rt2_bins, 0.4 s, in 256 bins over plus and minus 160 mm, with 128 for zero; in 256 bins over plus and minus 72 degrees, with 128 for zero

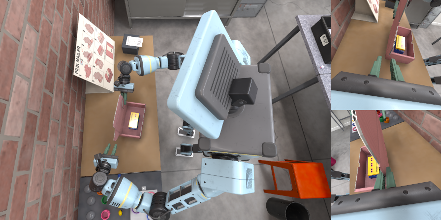R 546 -84 127, -1 78 -62, 100 2 0, 5. L 557 183 136, 2 -80 -60, -100 -2 0, 25. Base. Camera 309 223 1092, -2 -29 -96, -99 -12 6

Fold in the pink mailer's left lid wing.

0 128 128 128 128 128 128 255 137 105 124 128 128 128 162 128 128 128
